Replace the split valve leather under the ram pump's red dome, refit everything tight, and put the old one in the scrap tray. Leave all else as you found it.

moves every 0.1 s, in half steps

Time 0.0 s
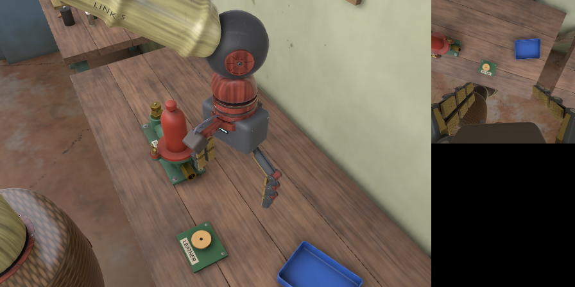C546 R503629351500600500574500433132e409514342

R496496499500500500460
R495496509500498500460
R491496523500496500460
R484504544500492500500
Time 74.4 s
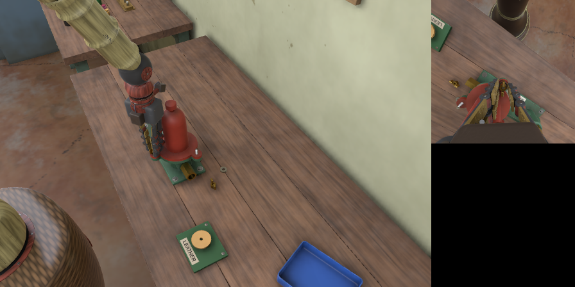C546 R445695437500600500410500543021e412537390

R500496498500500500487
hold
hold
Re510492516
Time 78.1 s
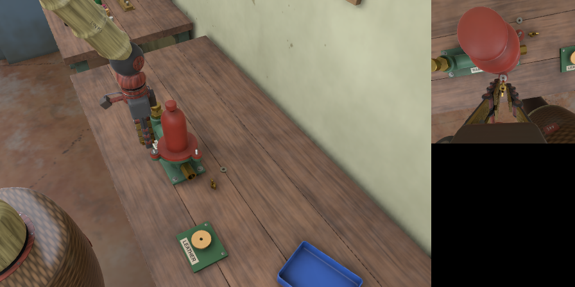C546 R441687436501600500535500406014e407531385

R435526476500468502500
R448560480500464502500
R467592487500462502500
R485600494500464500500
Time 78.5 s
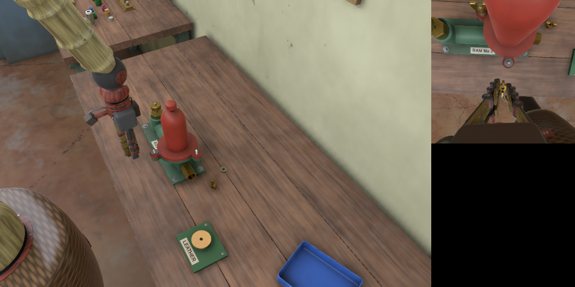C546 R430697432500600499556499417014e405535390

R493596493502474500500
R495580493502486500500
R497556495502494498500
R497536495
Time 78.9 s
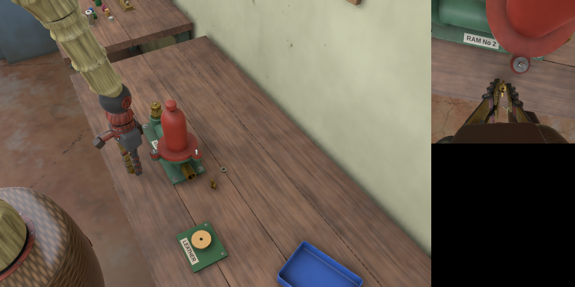C546 R429715432500600499567500425014e411547400

R498516498
Re514508518
hold
R501498496
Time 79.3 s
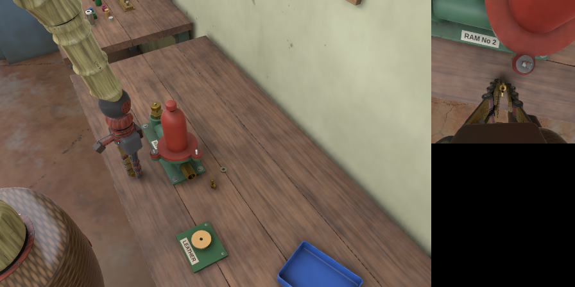C546 R429717432500600500567500426014e411548402

hold
R501500496
R500504498
R500508498
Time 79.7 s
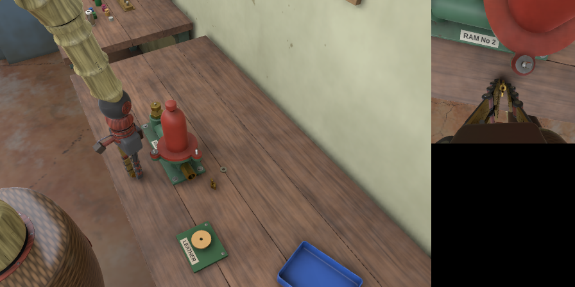C546 R429718432501600500567499426014e412549402

R500508498
R500506498500500500510
R500502498500500500509
hold
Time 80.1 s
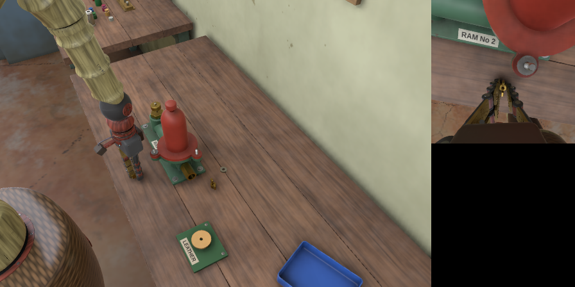C546 R429720432500600499567499426015e412550403

hold
R500496498
hold
hold
hold
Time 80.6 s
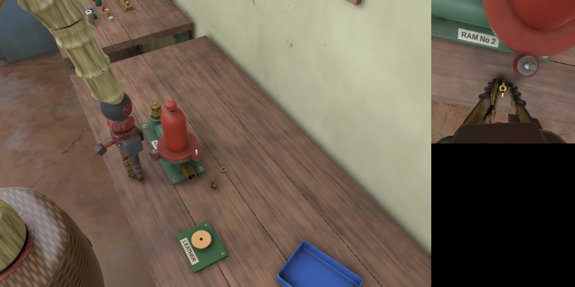C546 R429720432500600499567499426023e412551403

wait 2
R500484498
R500466498
R502440498
R503420496500496500506
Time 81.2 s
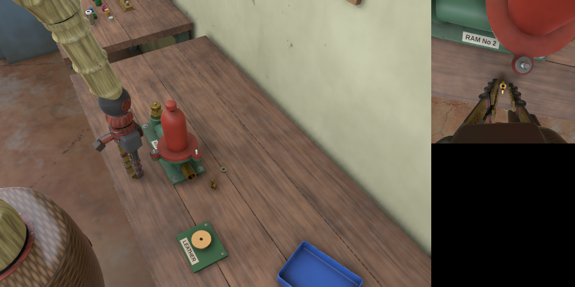C546 R429714432501600500567499426023e410546400

R506402499500490500500
R510392499500486502500
R521394505500482502500
R535404509500480500500
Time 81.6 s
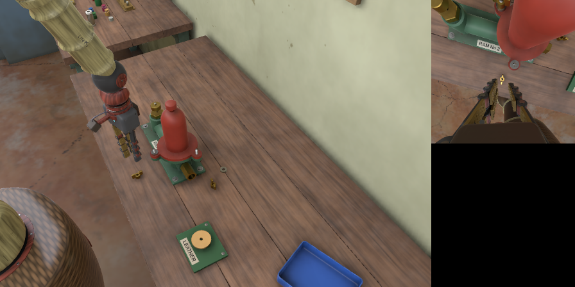C546 R431694432500600500573500432029e405533388

R555436514500482500500
R568470518498486500500
R560498517498490502500
R543508512
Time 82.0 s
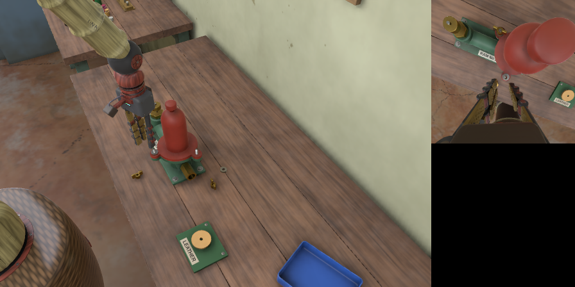C546 R443686436500600500580500440029e408531386

R520504503
hold
hold
hold
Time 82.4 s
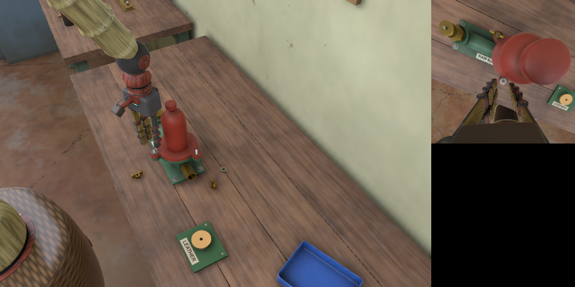C546 R445687437500600500580500440029e410532387

hold
R502512500
R500526500
R498540498
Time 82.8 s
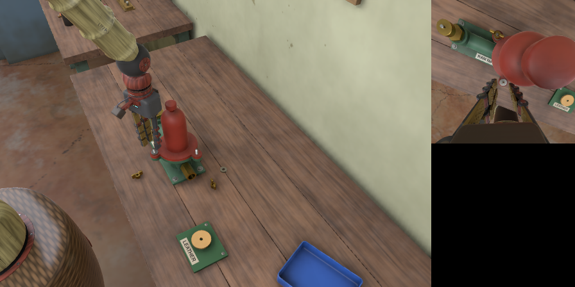C546 R445689437500600500580500440029e411533388

R498542498
R499534496
R499522496
R501508496
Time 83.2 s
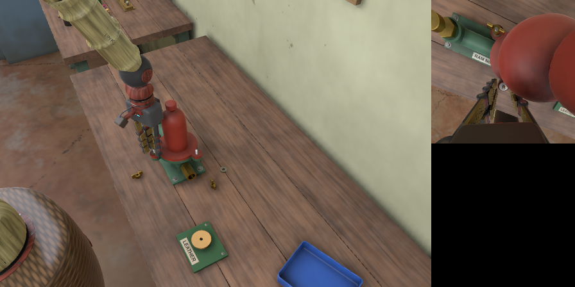C546 R445697437500600499580500440029e413538392

hold
hold
R500500498500498500486
hold
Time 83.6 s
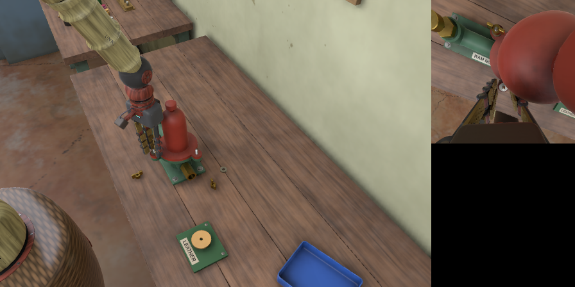C546 R445697437500600500581500441029e413538392

hold
hold
hold
hold
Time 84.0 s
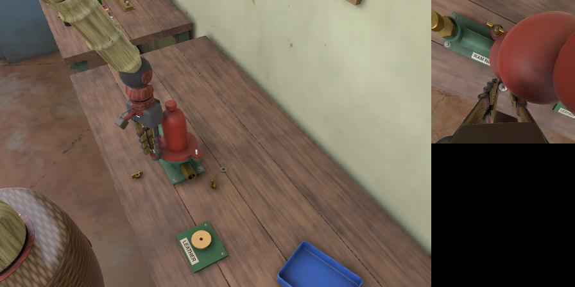C546 R445697437500600500581500441023e413538393

hold
hold
hold
R498498498502500500494
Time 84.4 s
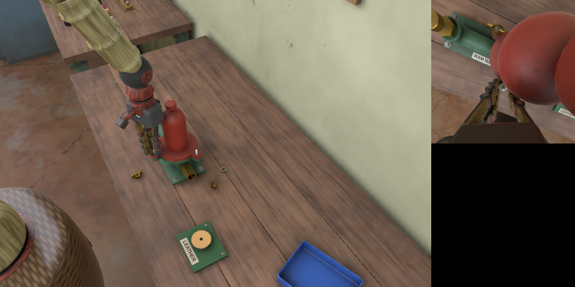C546 R445697437500600500581500441020e414538393

hold
hold
R500498498500500500500
hold
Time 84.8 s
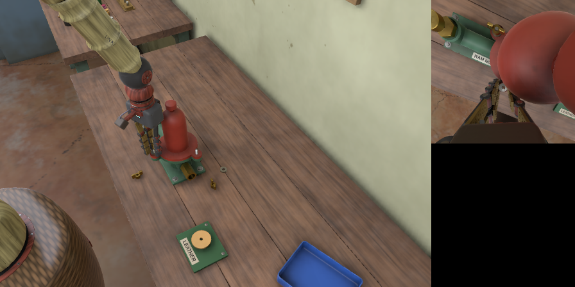C546 R445697437500600500581500441019e413538392

hold
R498488498
R498476498
R500462498
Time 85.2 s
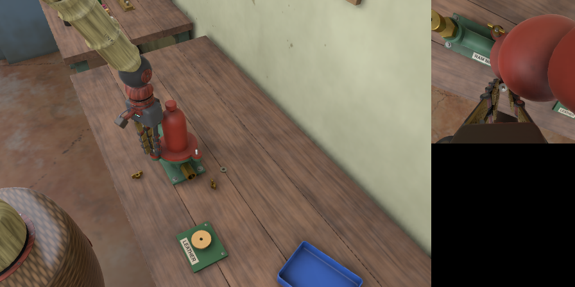C546 R445696437500600500581500441019e413537391

R499456494500502500500
R495456475500510500500
R493458450500520500500
R491472424500534500500
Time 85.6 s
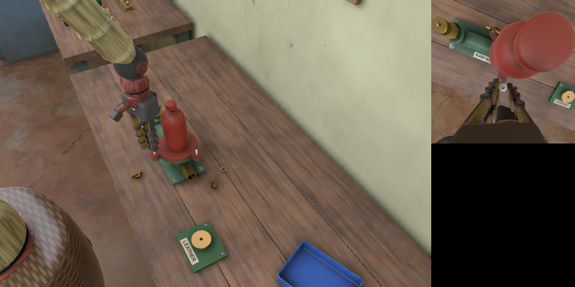C546 R444688433500600500577500436019e409531385

R489494409500546500500
R489538424500554502500
R495572453500558502500
R497596475498556502500
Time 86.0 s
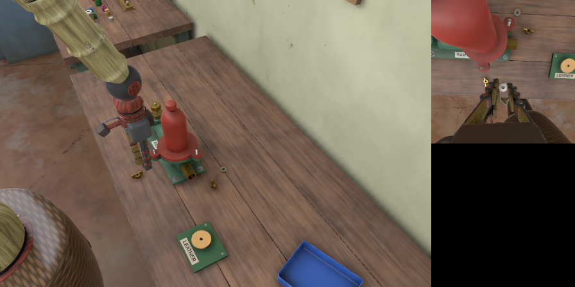C546 R442694418500600500549501413019e411532381

R500600488498548498500
R497590490500532498500
R495576489502516498500
R499552494502506498500
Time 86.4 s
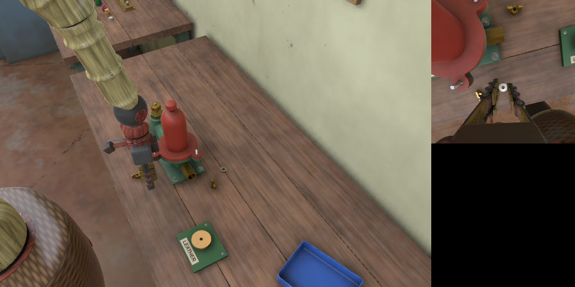C546 R442713417500600499526499403019e420544390

R499534496
R500516498
hold
hold
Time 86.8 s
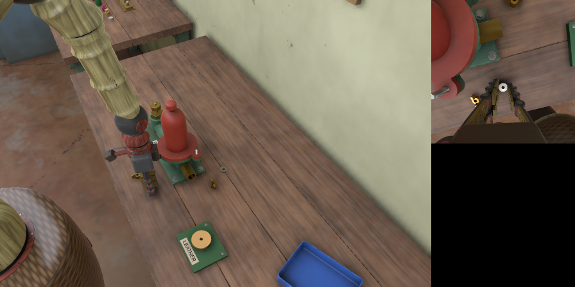C546 R442718416500600500525500403019e422548393

hold
R500496498
hold
R500502498
R500506498
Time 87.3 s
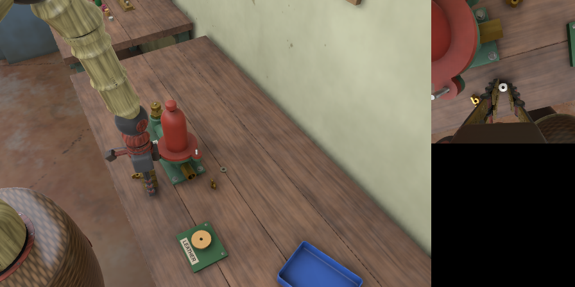C546 R442718416500600500526500403019e422548393

R500510498
R500508498500500500510
hold
R500498498
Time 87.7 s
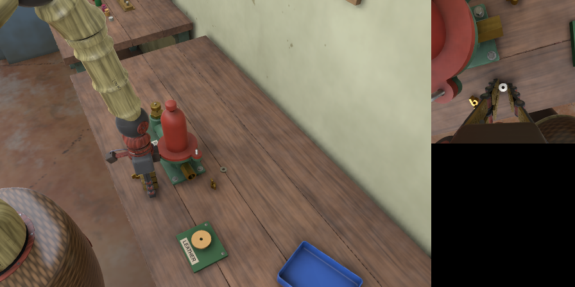C546 R442720416500600499526499403021e423550394

hold
hold
hold
hold
hold
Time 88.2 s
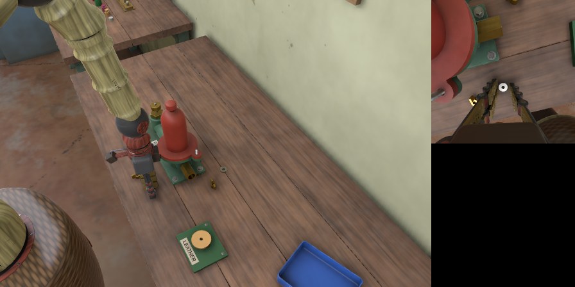C546 R442720416500600499526499403029e423550394

R500484498
R500466498
R500436500502500500500
R500416500
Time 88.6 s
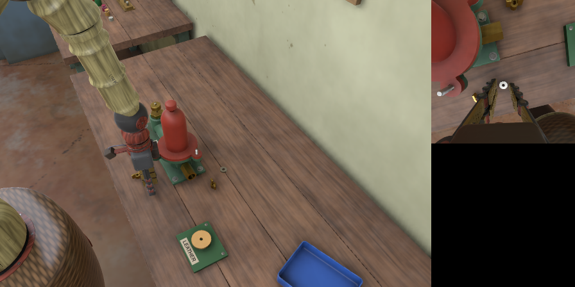C546 R442714417500600500526500403030e420545391

R503396505500508500500
R503388508500518500491
R505390519500532500500
R505400533500542502500
